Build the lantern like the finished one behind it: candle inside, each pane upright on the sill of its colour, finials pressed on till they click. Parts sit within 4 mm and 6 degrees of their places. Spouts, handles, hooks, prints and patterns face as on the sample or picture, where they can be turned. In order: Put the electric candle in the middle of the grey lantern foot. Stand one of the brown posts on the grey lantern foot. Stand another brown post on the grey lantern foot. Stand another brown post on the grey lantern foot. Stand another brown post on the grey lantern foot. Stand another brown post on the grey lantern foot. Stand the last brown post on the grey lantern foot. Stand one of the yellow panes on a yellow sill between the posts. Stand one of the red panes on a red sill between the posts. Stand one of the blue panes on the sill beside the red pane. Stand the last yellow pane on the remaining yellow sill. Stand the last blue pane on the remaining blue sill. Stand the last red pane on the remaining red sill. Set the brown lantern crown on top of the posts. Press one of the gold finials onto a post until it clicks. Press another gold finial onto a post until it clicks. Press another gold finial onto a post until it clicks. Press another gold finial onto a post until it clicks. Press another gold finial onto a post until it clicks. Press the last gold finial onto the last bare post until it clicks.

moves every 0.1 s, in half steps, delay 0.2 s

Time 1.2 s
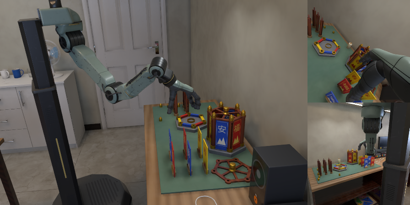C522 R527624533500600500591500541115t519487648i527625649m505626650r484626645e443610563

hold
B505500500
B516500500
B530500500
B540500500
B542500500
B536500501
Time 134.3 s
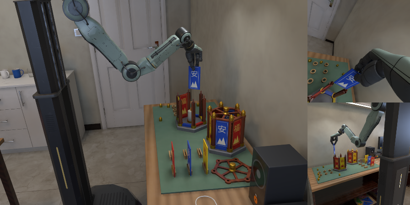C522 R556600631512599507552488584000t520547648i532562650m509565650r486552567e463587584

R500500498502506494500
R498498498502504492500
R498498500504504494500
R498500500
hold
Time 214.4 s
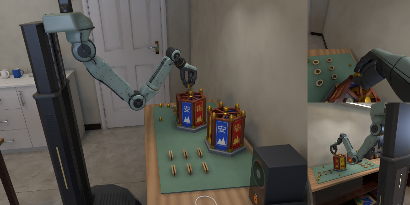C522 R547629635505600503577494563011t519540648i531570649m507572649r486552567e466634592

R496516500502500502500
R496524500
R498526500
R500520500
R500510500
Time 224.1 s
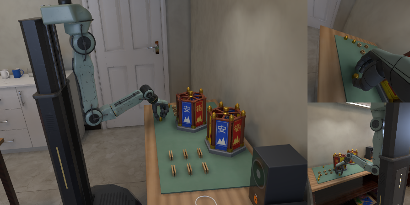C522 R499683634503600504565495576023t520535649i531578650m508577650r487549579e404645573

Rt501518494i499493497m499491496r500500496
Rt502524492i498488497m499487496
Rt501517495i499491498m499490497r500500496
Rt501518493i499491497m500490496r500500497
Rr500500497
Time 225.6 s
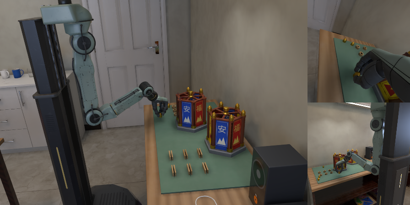C522 R499673634503600505565494575012t520541648i531572649m508573650r486551568e407645574

R523404479500512500500t503529489i498487495m499485493
R532412468498518502500
R542420458498522502500i497487495
R553430451500528502500
R557438443500532502500
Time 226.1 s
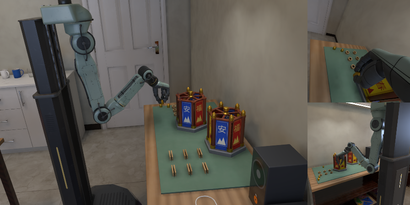C522 R505648628504600504574494567011t521542648i531572649m508573649r486552567e421644579

R559442439500532500500
R559446441500532500500
R557458445498532500500
R553472449498530500500
R544484456498524500500t501527488
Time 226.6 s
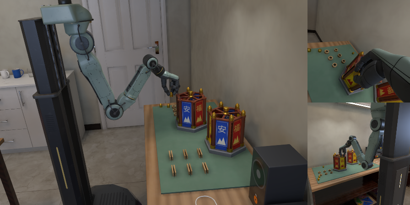C522 R521631612505600504590494543011t521542648i530572649m507573649r486552567e439640581

R536492466498518498500
R523498477500514498500t501525490i498488496m500486494
R513500489500508500500t500518493i499491497m500489495
R506500494t500518494
hold
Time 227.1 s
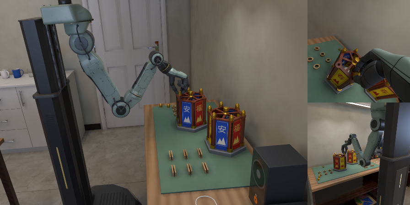C522 R530628603505600503597494525011t520542648i530572649m508573649r486552567e444638580

hold
Rt500520493
hold
Rt501521492i498491497
Rt501522492m500488495
Ri498490497
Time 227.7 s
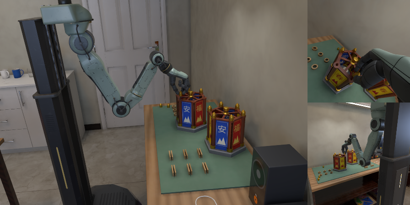C522 R531628602505600502597495524011t520542648i531571649m508573649r486552567e444638580

hold
Rt501523491i498490496m499487494
hold
R496506502498500502500
R494514502496500502500
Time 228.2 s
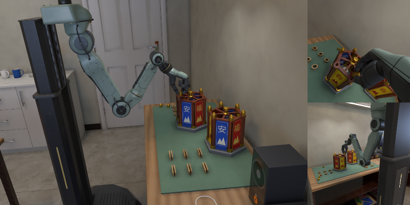C522 R531628602505600502597495525011t520542648i531571649m508573649r486552567e444638580

R496524502
R498528502
R498522500
R500512500
R500504500
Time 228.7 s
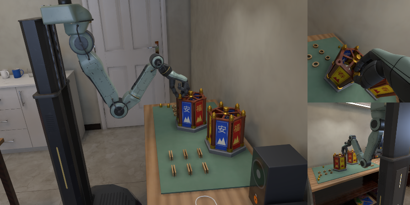C522 R530634602504600500597496525011t520542648i531571649m508573649r486552567e440639580

R500502500t501525491i497489497m500486494
Rt501528489i497487496m499485493
R500502500500500502500
Ri498487495m499485493
hold
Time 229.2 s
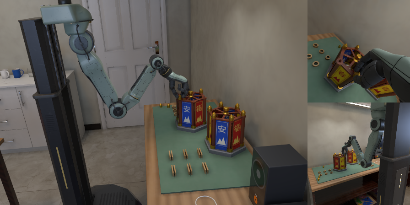C522 R530634602504600501597496525011t520542648i530571649m507573649r486552567e440639580

Rt502530487i498486494m500484492
R500504498t503532486i497485494m500483492
R500506498
R500512500
R500518500
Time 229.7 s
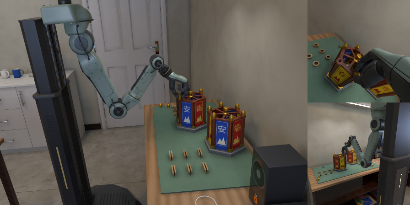C522 R530634602504600501597496525011t520542648i531571649m508573649r486552567e440639580

R498524500
R500528500
R500532500t504533485
R500534500
hold
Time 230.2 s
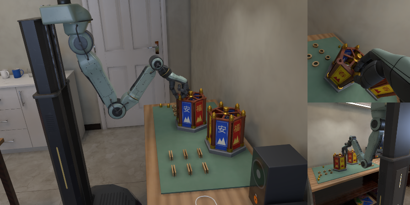C522 R530635602505600501597494525010t520542647i531571649m508573649r486552567e439640579

hold
R500520498
R500508498
R502502500
R500496500
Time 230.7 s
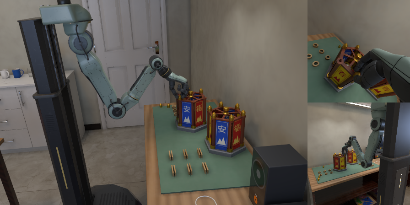C522 R530635602505600501597495525011t520542647i531571649m508573649r486552567e439639579

R498494500
R500492500t503530487i498486495m499485493
Rt502523491i498490496m499488495
Rt502526490i498488496m499487495
Rt503529488i497487495m499485494
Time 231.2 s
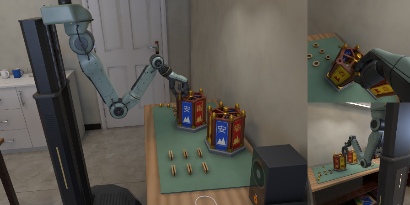C522 R530634602504600501597496525011t521542647i531571649m508573649r486552567e441639580

R498498500t502523491i498490496m500488495
hold
Rt502526490i497488496m500487494
Rt502529488i497486495m499485493
Rt503533485i497484494m499483492
Rt502532486i497485494
R500502500t502531487m500484493
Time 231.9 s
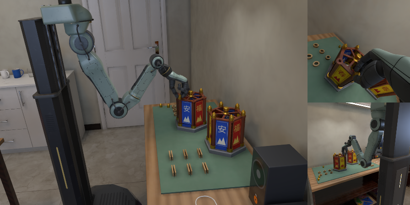C522 R530634602504600500597496525011t521542648i531572649m508573649r486552567e441639580

R500504500t501523491i498489496m500488495
R500504500t500508498i500496499m500496499
R500504500t501500500i501500500m499500500
Rt500500499i500501500m499501500
Rt500500499i499501500
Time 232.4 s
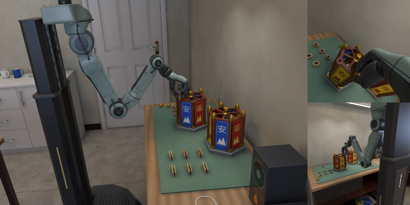C522 R530634602504600501597496525013t521541648i532572649m508573650r486552567e440639580

Ri499501500m500501500
Rt500498500i500503500m500503500
Rt500492500i500508500m501508500r500499503
Rt499488501i500512500m501511500r500499506
R500494500t499492501i499507500m501506500r500499507
R500482500m500501500r500499507
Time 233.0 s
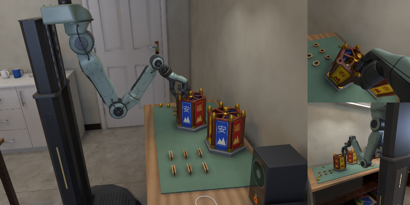C522 R530635602503600500597497525024t521535648i531578649m508579650r487551569e440639580

R500462500r500499506
R498444502r500498505
R497442514500496500500i500499501r500499503
R494452534500490500500
R491472558500484500500
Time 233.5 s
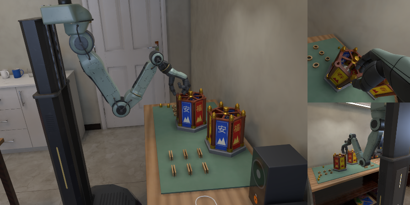C522 R529625603504600501597496525035t520529649i530583649m508583650r487549579e448636581

R488490577500478500500
R485510589500474500500
R483526595500472500500
R483540593502472500500
R485554587502474500500
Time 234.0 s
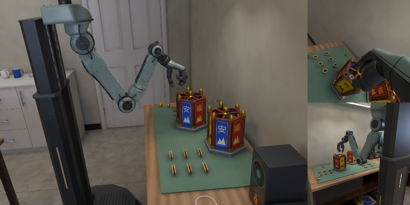C522 R526622622504600501590496543034t520529649i530582650m508583650r487549580e449634589

R486564581502476500500
R486568581502476500500
R488566581502476498500
R488568581504478498500
R486568579504478498500
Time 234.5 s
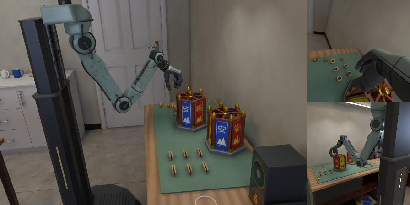C522 R522637646503600501577497563034t520529649i530582650m508583650r487549580e442637592

R486568579502476500500
R486566579502476500500
R488566579502478498500
R488566579502478498500
R486564577502478498500
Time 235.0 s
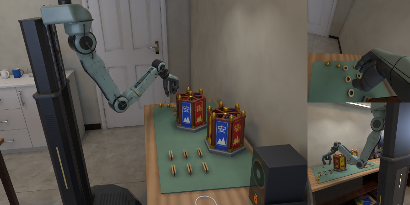C522 R518656668503600503561496579034t520529649i530582650m508583650r487549580e439637596

R488558567502480498500
R491548556504484500500
R494534540504488500500
R497522524502492498500
R499510512
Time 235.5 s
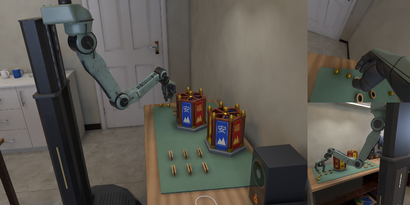C522 R515671687502600504546496589034t520529649i530582650m508583650r487549580e441635602

hold
R500500500
hold
hold
hold
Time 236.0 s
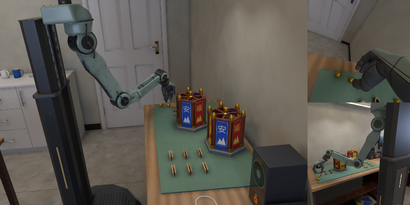C522 R515673689503600505544495590034t520529649i530582650m508583650r487549580e441635603

hold
R500508500
R500518500
R502534498
R502544498500498502500t500502500i500497500m500499500
R500540500t500505500i500493500m500495500
R500530500t500508500i500490500m500492500
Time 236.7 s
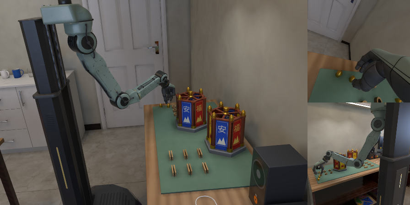C522 R515678689503600504544495590034t520529649i530582650m508583650r487549580e440635602

R500518500t500510500i500493499m500490500
R500510500t500504500i500493499m500495500
Rt500504500m500495500
Rt500505498m500498499
Rt501517495i499493498m500493497r500500497
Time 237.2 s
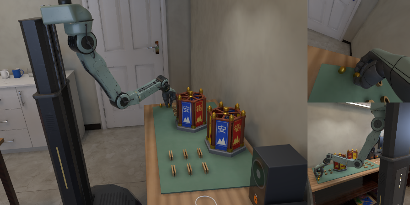C522 R515684689502600505543495590016t520538649i531572650m508573650r487549580e440635602

Rt502523491i498490496m500491495r500500496
Rt502521492
Rt502522492i498489496m499489495r500500497
Rt502521493r500500497
Rm499489496r500500497
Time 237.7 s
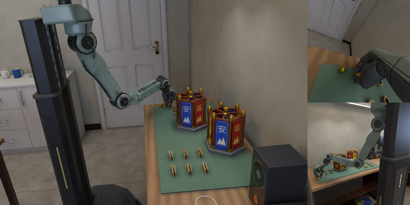C522 R515684689502600505543495590012t520541648i531571650m508573649r487549576e440635602

R500498500r500501497
R500490500r500501497
R500476498
R502456496500502500500r500501497
R503438490500504500500
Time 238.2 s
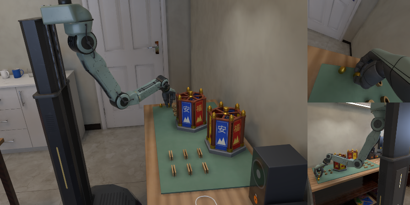C522 R515683689502600505543495590012t520540648i531571650m508572650r487550571e440635602

R507422476500506500500t502523492i498488496m500489495r500501498
R514416459500510500500r500501498
R521422441500516502500t502526491i498487495m499487494
R526432429500520502500t503529489i497485494m499486493
R528436423498522502500t503530488m499485493
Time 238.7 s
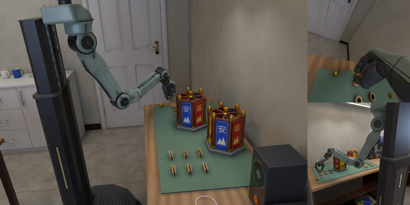C522 R518664682503600505549494587012t520540648i531570650m508572649r487551568e441635600

R528436421498524502500i497485494
R528436423498524500500
R528438421498522500500
R530438419498522500500
R530436421500522502500
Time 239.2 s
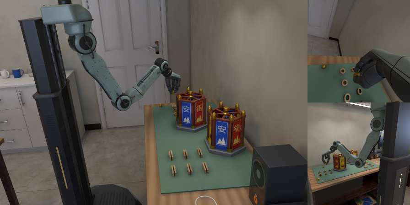C522 R525646662504600504566494575011t520541648i532570649m508572649r487551567e444635595

R530438421500522502500
R530440419498524500500
R530446415498524500500
R533452412498526502500
R535464410498526502500
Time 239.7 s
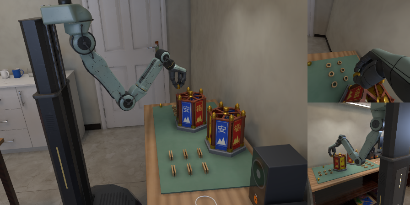C522 R533629640504600504581494559011t520541648i532570649m508572649r487551567e452633592

R535476406498526500500
R535488404498528500500
R533500404500528500500t503526490i497486495m499486494r500501500
R533514408500526500500t503529488i496485494m499484493
R530522415498526500500t503526490i496486495m499486494
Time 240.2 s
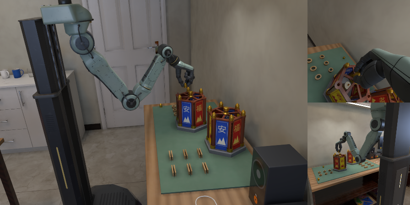C522 R542622614504600503593495537011t520541648i532570649m508572649r487551567e458631584

R526524431498522500500t503528489m500485493
R519524447498516500500t503529488i497484494
R512518465498510500500t502526490i498485495m500486494
R507510480498506500500t502523491i498487495m500488494
R504504492t501520493i498489496m500489495
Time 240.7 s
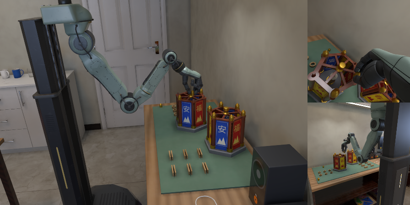C522 R549628595504600502598496518011t521541648i530570650m508572649r487552567e456632578

R502502498t501519493m500490495
Ri498490496
hold
Rt501521493
Ri498489496
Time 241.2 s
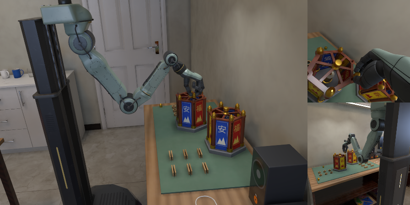C522 R550629593504600501599496516011t520540648i531570650m508572649r487552567e456632578

hold
hold
R494508500500500498500
R492516498
R494522498
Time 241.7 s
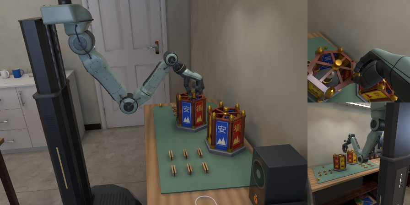C522 R549630593505600501599495516011t520540648i532570650m508572649r487552567e455633578

R498524500
R500522500
R500512500
hold
Rt502524491i497488495m499488494
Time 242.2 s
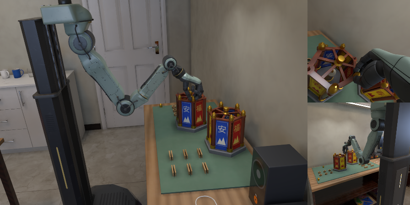C522 R549635593505600501599495516011t520540648i532570650m508572649r487552567e451635577

Rt502527490i496486495m499486494
Rt503530488i496485494m499485493
Rt503532487i497484494m499484493
R500504500t503534486i497482493m499483492
R498508500
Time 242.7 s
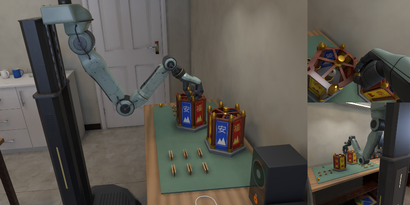C522 R549635593505600501599494516011t521541648i531570650m508571649r487552567e451635577

R498512500t503533486i496483493
R500518500t503531487i496484493m500484492
R500524500t502529488m500485493
R498530500i497485494
R498532500
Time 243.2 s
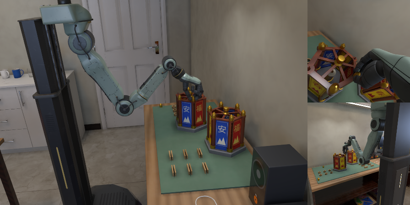C522 R549635593507600501598493516010t521541648i530570649m508571649r487552567e450635577

R500534500t503532486i498484494
R500536498498500504500t503534485i498483493
Ri497483493m499484493
hold
R500534500
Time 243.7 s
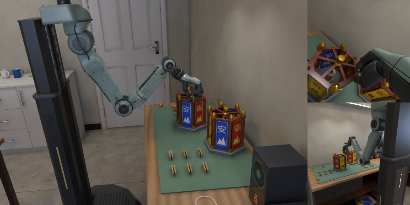C522 R548635593508600501598492516010t521542647i531570649m507572649r487552567e450635577

R500532500
R500520500
R500508500
R500502500
R500496498
R498494498
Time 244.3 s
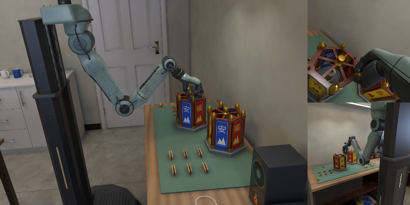C522 R549635593506600501598494516010t521542648i531570649m507572649r487552567e451635577

R500492500t503530487i497485494m500485493
Rt502524491i498488496m500488495
Rt502526490i497487495m500487494
Rt502529488i497485494m499485493
Rt502530487
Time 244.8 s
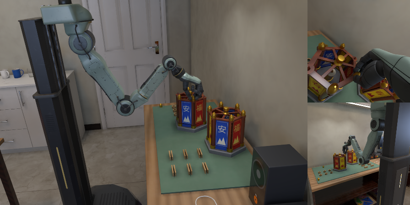C522 R548634593506600500599494516010t521542648i532570650m508572649r487552567e451635578

Rt502529488
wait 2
R498500500
R498504500t502523491i497489496m500489495
Rt500508498i499496499m500496499
R500504500t500499500i500501500m500501500
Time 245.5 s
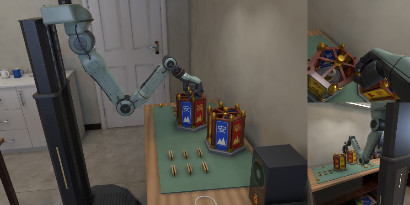C522 R548634593506600500599494516010t521542648i532569649m507572649r487552567e451635578

hold
Ri500501500m500501500
Rt500500499i500501500m500501500
Rt500498500i500503500m500503500
Rt500493500i500508500m500508500r500498503
R500500500t499489501i499512500m501512500r500497507
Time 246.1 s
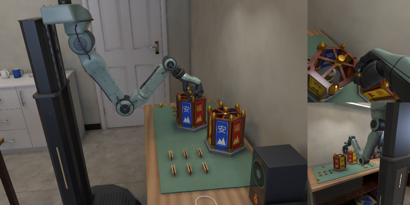C522 R548635593506600500599494516015t521539648i532572650m506574650r487552567e451635578

R500490500t499492500i499509500m501507500r500497508
R500478500t499496500i499504500m501502500r500498508
R500456500r500499506
R498436502r500500504
R493424512
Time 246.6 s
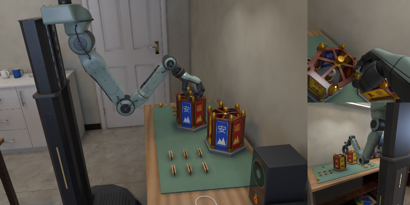C522 R548632593506600500599494516035t520529648i531583650m508584650r487548577e454633578

R489422525500498500500
R480448547500496500500
R469482566500494502500
R462516576500494502500
R462538580500494500500
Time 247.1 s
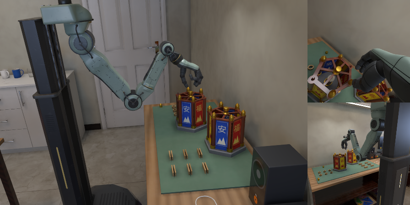C522 R545615600506600501598494518035t520529648i531583650m508583650r487549579e462628583

R462552582500494500500
R462554582502494502500
R462554580502494502500
R462554580502494500500
R462554582500494500500
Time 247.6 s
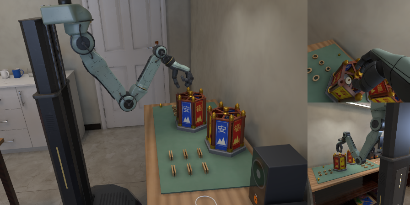C522 R534626623505600501597495523035t520529648i531583650m508583650r487549579e448635591

R462554582500494500500
R462552580502492500500
R462552580502492500500
R462554580502494500500
R462554580502494500500
